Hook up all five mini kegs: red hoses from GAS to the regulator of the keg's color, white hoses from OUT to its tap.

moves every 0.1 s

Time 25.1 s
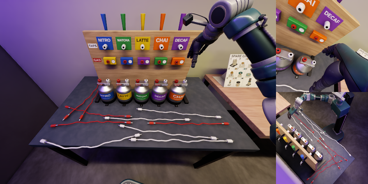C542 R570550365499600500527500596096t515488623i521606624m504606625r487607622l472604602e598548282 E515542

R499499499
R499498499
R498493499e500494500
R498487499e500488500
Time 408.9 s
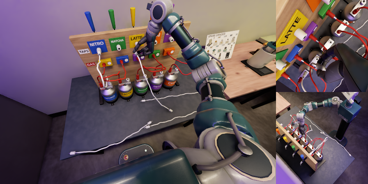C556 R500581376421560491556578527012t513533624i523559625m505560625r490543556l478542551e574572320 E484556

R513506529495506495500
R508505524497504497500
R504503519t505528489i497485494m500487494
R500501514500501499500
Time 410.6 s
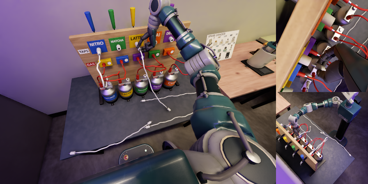C556 R504584390424564492564577510012t513533624i523559625m506560625r490543556l478542551e565565325 E484556

R499499504
R498499505
R498499505
R498499502
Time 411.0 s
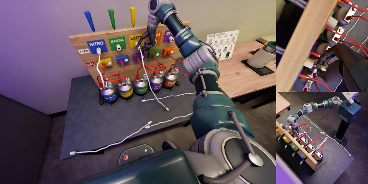C556 R504584393424565492564576509012t513533624i523559625m506560625r490543556l478542551e563563326 E484556

hold
Rt507527489
hold
Rt507531486i498483493m499485492
R498499502t508537482i497481491m499482490
R497499504t508538481i497480491
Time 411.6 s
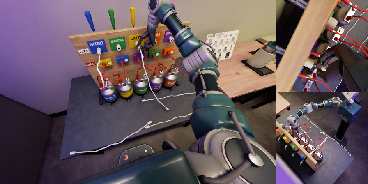C556 R504584393424565492564576509012t513533624i523559625m506560625r490543556l478542551e562562327 E484556

R496498507
R495498509
R494498509
R494497509
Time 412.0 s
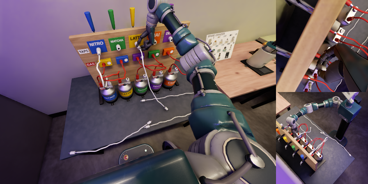C556 R503584396424565491564576508011t510534623i523559625m505561625r490543556l478542551e558561329 E484556

R494497508t509538481i497481492m500481491
hold
R494497507
hold
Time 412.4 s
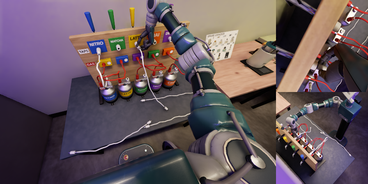C556 R502584397425565491565576508011t508535623i520560625m507562625r490543556l478542551e556560329 E484556

hold
hold
hold
R492497507
R490496508
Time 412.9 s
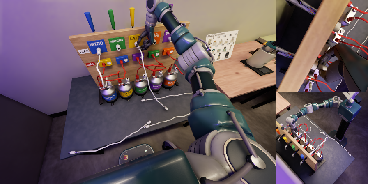C556 R502584398425565491565576507010t507536623i520560625m507562625r490543556l478542551e556560330 E484556

hold
hold
hold
hold
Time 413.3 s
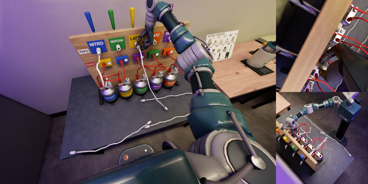C556 R502584398425565492565576507011t508536623i520561626m507563626r490543556l478542551e555560330 E484556

hold
hold
hold
R497499499
R501501495
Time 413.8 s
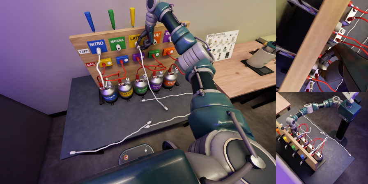C556 R502584397424565492564576508011t510536623i520561626m507563626r490543556l478542551e556560329 E484556

R501501495
hold
hold
hold
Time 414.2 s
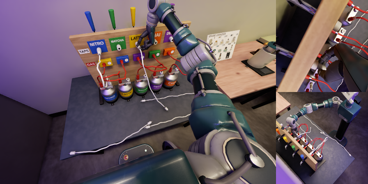C556 R503584396424565493564576508011t511535623i521561626m508562626r490543556l478542551e559561327 E484556

Rt504520492i500489496m498490495
Rt499500500i499500500m500499500
Rt500499500i500501500m500501500
Rt500499500i499502500m501502500
Rt500499500i500502500m500502500
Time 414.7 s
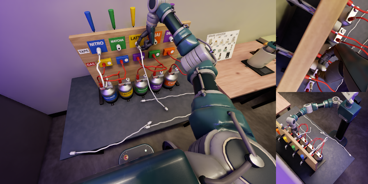C556 R503584395424564492564576509016t511532624i520563626m508564626r490543556l478542551e560561327 E484556

Rt500499500i499503500m500503500
Rt501491500i501508500m500507500r500498504l500499503
Rt503485500i502512500m499512499r500499503
Rt503482500i502516499m499515499r500498507l501498506
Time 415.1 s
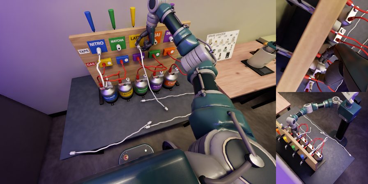C556 R503584395424564492564576509036t513522624i522572626m507574625r490542559l478541553e560562327 E484556

Rt503486500i502512499m499512499
Rm500506500r500500504l500500503
Ri501503500m500502500r500500502l500500502
Rr500500502l500500502
Rl501499502
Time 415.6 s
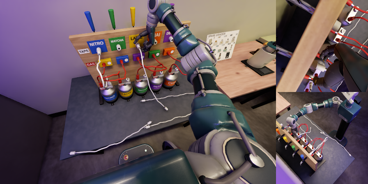C556 R503584395424564492564576509057t515511624i523582625m507583625r490541565l478539559e560562327 E484556

hold
Rr500499501
R503496499
R509491501
R517485501501499500500
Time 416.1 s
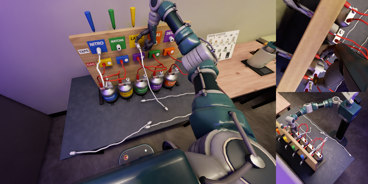C556 R506582396424565492564576509057t515511624i523582625m507583625r490540566l479539560e560560327 E484556

R523479500502498501500
R527477497504495503500e519489495
R529478493507490505500
R528482488510485507500
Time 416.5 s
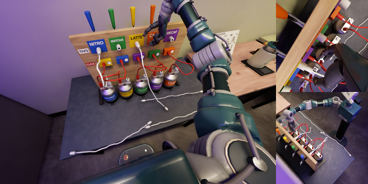C556 R518572395421561489558579522057t515511624i523582625m507583625r490540566l479539560e569557324 E484556

R525486483512481509500
R521489480514479510500
R517492478515478510500
R514495478515478510500
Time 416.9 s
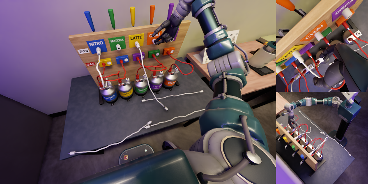C556 R527568386419553475534577554057t515511624i523582625m507583625r490540566l479539560e584562317 E484556

R512497479516477510500
R510499480516477510500
R509500479515477510500
R509501478515477510500
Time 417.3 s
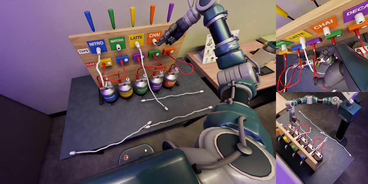C556 R532567377423549460500564577057t515511624i523582625m507583625r490540566l479539560e593567308 E484556

R508502478516477510500
R508503477516478509500
R507504476516478509500
R506506476517477509500e510507486
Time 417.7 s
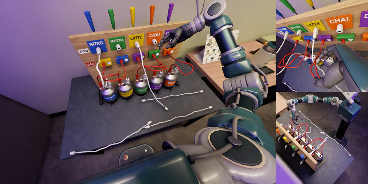C556 R536569367432550447465541584057t515511624i523582625m507583625r490540566l479539560e599572301 E484556

R506508476517477509500
R505510475517477508500
R504511474517478508500
R504513475517478508500
